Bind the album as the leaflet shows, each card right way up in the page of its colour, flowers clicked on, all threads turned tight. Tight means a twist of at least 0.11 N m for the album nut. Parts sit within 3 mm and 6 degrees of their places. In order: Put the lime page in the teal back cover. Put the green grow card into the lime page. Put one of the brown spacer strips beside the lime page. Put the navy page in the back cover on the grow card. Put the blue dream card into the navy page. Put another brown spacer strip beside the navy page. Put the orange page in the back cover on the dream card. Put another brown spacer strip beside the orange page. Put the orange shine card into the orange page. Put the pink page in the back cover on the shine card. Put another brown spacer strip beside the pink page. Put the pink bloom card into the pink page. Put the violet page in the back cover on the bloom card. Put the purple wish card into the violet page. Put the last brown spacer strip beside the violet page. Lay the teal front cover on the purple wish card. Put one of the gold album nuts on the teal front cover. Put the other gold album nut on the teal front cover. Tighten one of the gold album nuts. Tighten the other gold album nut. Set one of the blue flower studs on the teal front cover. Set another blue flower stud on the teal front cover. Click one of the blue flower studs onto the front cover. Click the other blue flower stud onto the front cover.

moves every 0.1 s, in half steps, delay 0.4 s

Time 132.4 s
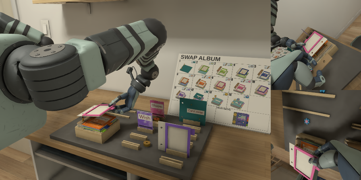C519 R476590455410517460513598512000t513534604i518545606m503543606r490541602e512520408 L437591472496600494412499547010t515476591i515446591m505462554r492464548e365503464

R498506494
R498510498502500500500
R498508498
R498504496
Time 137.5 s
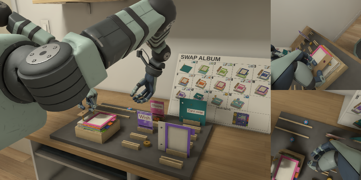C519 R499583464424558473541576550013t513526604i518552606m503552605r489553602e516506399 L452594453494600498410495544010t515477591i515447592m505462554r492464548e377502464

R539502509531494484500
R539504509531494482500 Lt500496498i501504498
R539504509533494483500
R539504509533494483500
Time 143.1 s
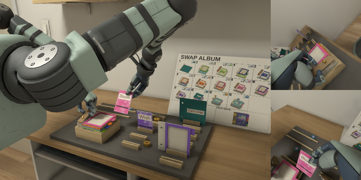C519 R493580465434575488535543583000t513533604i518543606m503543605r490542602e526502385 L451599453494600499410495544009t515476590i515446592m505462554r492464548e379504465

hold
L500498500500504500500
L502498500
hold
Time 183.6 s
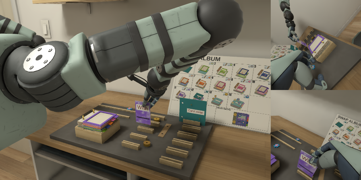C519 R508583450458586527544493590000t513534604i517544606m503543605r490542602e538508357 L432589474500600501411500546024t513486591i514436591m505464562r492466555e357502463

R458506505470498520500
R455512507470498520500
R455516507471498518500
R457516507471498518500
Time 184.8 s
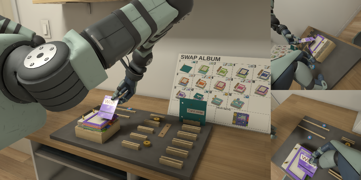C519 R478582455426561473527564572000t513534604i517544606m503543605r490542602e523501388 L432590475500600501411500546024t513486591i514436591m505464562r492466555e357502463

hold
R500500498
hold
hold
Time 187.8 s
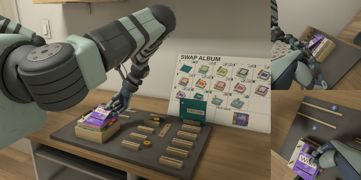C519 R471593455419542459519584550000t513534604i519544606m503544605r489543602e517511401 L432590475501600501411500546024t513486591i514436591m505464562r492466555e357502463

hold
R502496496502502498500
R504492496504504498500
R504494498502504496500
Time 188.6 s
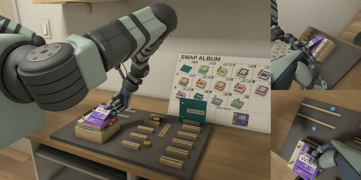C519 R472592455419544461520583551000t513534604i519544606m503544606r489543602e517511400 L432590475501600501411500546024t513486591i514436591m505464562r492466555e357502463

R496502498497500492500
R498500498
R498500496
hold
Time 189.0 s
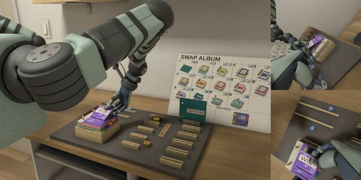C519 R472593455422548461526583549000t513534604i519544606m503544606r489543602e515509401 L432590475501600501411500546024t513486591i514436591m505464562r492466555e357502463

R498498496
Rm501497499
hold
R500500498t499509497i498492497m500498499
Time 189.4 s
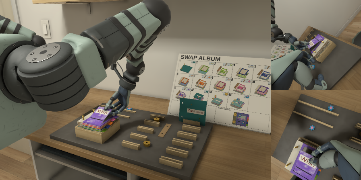C519 R471593455423550460529583548000t513534604i519544606m503544606r489543602e514508402 L432590475501600501411500546024t513486591i514436591m505464562r492466555e357502463

Rt500503499i499497499m499500500r500499500
Rt500499500i500501500m499501500r500501500
Rm500501500
Ri501501500m500501500r500502500
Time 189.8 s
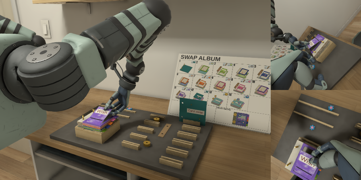C519 R471593455423550460529583548000t513534604i519544606m504544606r489543602e514508402 L432590475501600501411500546024t513486591i514436591m505464562r492466555e357502463

Rt500499500i500501500m500502500
Rt500497500i500503500m500504500r500503500
Rt500493500i500508499m500507500r500508500
Ri499506499
Rt500497500m500506500r500507500
Ri499501500m500506500r500506501
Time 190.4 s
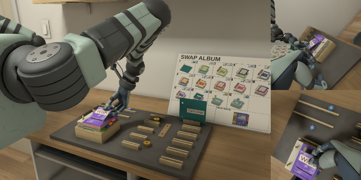C519 R471593455423550460529583548001t513532604i520546606m503546606r489545602e514508402 L432590475501600501411500546024t513486591i514436591m505464562r492466555e357502463

Ri499500500r500506501
R502502502m500506501r500507502
R507500511m500507502r500507502
R513498519r500507502
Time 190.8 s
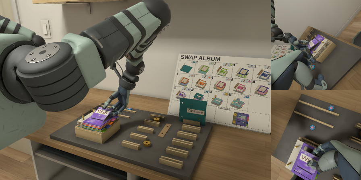C519 R471593455423550460529583548012t513527604i519553605m503549604r489549601e514508402 L431589474501600501411500546024t513486591i514436591m505464562r492466555e357502463

R516498525m500506502
R518494527500498500500r500505501
R520480522504494500500m500499500r500503501
R521468512508488499500m500496499r500497500
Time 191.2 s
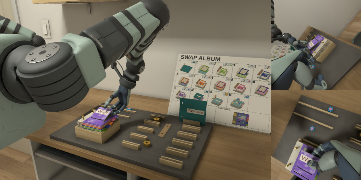C519 R472592457423550460529583548013t513527604i518553605m503552604r490552602e513508403 L431590475501600501411500546024t513486591i514436591m505464562r492466555e357502463

R524482500514482497500r500496499
R525500494518476495500
R525510494519472493500m500499500
R525512494519472493500
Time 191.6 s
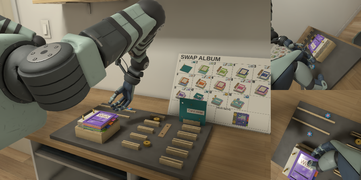C519 R476589463425551459527582550015t513527604i518553605m503556606r490557603e510508405 L432590475500600500411500546024t513486591i514436591m505464562r492466555e357502463

R525512492520474496500
R525512492520474496500
R525510492520472496500
R523510492519472493500
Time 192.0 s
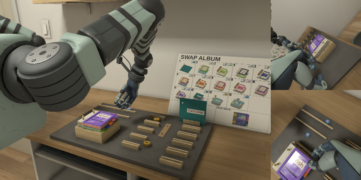C519 R482590462435560452520573565013t513527604i518553605m503553605r490553602e510506404 L432590475501600501411500546024t513486591i514436591m505464562r492466555e357502463

R523512492519474493500
R523512492518474495500
R521508494516478497500
R515506493512484497500
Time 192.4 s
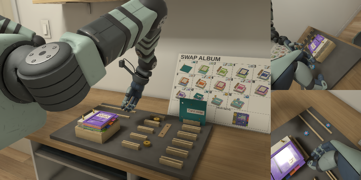C519 R488593460448569450507562578013t513527604i518553605m503552605r490553602e511505403 L432590475500600501411500546024t513486591i514436591m505464562r492466555e357502463

R508504495508492497500
hold
R500498498500500500500
hold
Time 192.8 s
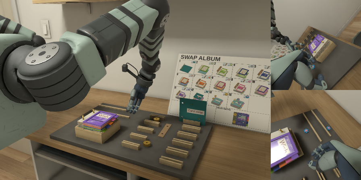C519 R493595459460577451494552586013t513527604i518553605m503552605r490553602e513504402 L432590475501600501411500546024t513486591i514436591m505464562r492466555e357502463

hold
hold
Rt499496501i499505502m500497498r500499500
Rt499485502i498517503m501488488r500490494
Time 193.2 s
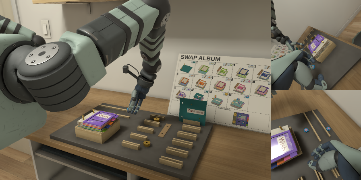C519 R494596459462579452493550587013t513527604i518553605m503552605r490553602e513504401 L432590475501600501411500546024t513486591i514436591m505464562r492466555e357502463

Rt500472501i497528500m501485474r501483479
Rt500469498i496529497m501489465r502481463
Rt501476497i497520496r501491463
Rt500487497m501499487r501499476
Rm501499495
Rm500500496r500501497
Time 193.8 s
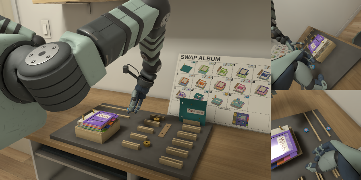C519 R494596459462579452493550586029t512513607i516569608m504541592r490542594e513504401 L432590475501600501411500546024t513486591i514436591m505464562r492466555e357502463

R500500498502498500500t500501500i500498500
R508502495506490498500t500505501i499495501r500500499
R517504491512482497500t500508501i499492500m500500499
R523506492516478497500t500509497i500491495
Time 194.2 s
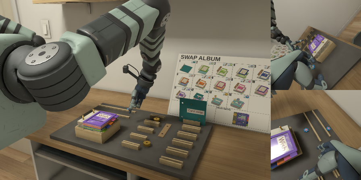C519 R494596459462579452493550586060t513490603i513589604m505536566r492534557e513504401 L432590475501600501411500546024t513486591i514436591m505464562r492466555e357502463

R527508490518474495500t500510491i500490491e515508489
R529510488521472494500t500510488i500491488
R527510488521472494500t500510489i500491491
R527510490520474496500t501510494i501491496
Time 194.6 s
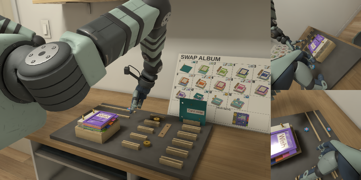C519 R496597459466581453487546588053t513494604i512583605m505536563r492534556e514504400 L432590475501600501411500546024t513486591i514436591m505464562r492466555e357502463

R527510490518474495500t500505499i500501500
R527510490518472495500t500504499i501496499m500500499r500500499
R527510490521472494500i500497499m500501500r499500500
R527510490521472494500t500500499i500498499m500501500r500499500
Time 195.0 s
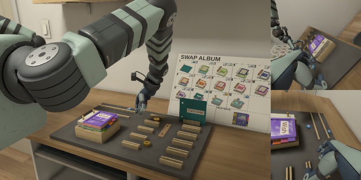C519 R502599457479589460470533589033t513508593i513569593m505536562r492534556e517504398 L432590475500600501411500546024t513486591i514436591m505464562r492466555e357502463

R527510488520472496500t500503499i500497499m500500499r500500499
R529512488520474496500t500501500i500498500m500499500r501500500
R529512488521474494500t500499500i500499500
R529510488519474493500t500502500i500496500m500500499r500500499
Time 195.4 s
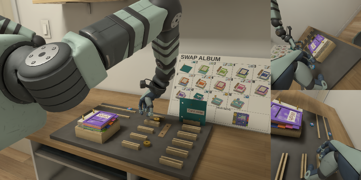C519 R509602456490595470453522585024t513514591i513564591m505537562r492534555e519505395 L432590475501600501411500546024t513486591i514436591m505464562r492466555e357502463

R527510490518472495500t500502500i500499500m500500501r500500501
R527510490520472496500i500498500m500501500r499500500
R529512490521474494500i500501500m500500501r500500501
R527512488521474494500
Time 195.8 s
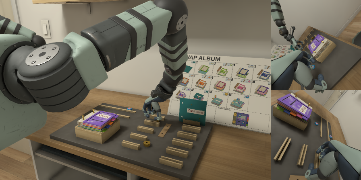C519 R516605454499599484436512576021t513515591i514562591m505536562r492534555e522507393 L432590475500600501411500546024t513486591i514436591m505464562r492466555e357502463

R523512488518474495500
R517514491518474495500
R513518493516478495500
R506518494512482495500
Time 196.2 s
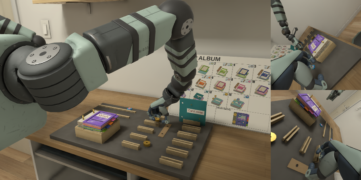C519 R522607453506600500422505562019t513517591i514560591m505537562r492534555e525510391 L432590475500600501411500546024t513486591i514436591m505464562r492466555e357502463

R500516496510484497500
hold
R498500498502498500500
hold
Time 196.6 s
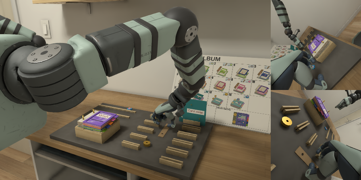C519 R527611452508599515411500547019t513517590i514561591m505537562r492534555e528514389 L432590475500600501411500546024t513486591i514436591m505464562r492466555e357502463

hold
hold
hold
hold
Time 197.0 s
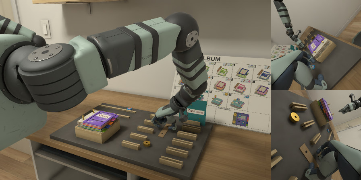C519 R527613452508598520408499540019t513517590i514561591m505537562r492534555e528516389 L432590475500600501411500546024t513486591i514436591m505464562r492466555e357502463

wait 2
R498506500
R500514500500500498500
R500516498
R500512498
hold
R498500498
Ri500501501
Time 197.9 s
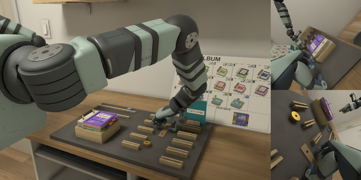C519 R527615452509598520408500540019t513517590i514561591m505537562r492534555e528518390 L432590475500600501411500546024t513486591i514436591m505464562r492466555e357502463

hold
Rt501502500i500499501
Rt501505500i500496501
Ri500496501
Ri501495500
Ri501495500
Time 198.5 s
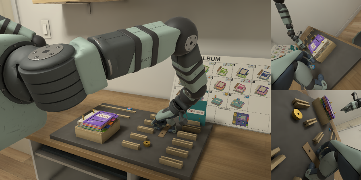C519 R527616452509598520408500540019t513517590i514561591m505537562r492534555e528519390 L432590475500600501411500546024t513486591i514436591m505464562r492466555e357502463

Rt500502500i500495500
Ri500495500
Rt501503500i501495500
Ri501495500
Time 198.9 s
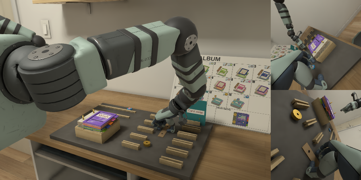C519 R527616452509598520408500540012t514522591i514557592m505536562r492534555e528519390 L431590475501600501411500546024t513486591i514436591m505464562r492466555e357502463

Rt500499499i500499499
Rt500502498i501496498m500500498r500500498
Rt500503498m500500497
Rr500500497
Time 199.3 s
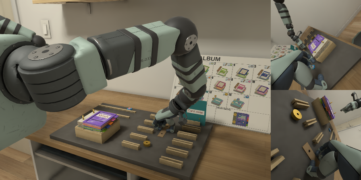C519 R527616452509598520408500540009t515524591i515554592m505536562r492534555e528519390 L432590475501600501411500546024t513486591i514436591m505464562r492466555e357502463

Ri500496499m500500497
Rr500500498
Rm500500497r500500498
R500498498r500500498
R500488498
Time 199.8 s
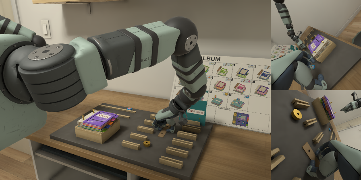C519 R527616452509598520408500540009t515524590i515554591m505536560r492534553e528519390 L432590475500600501411500546024t513486591i514436591m505464562r492466555e357502463

R496474498m500500498r500501498
R476456500500500500500t500502499m500501498
R450448500i501497499m500501500
R426450500498500500500m500500501r500500501
R411456503496500502500m500500502e476450504
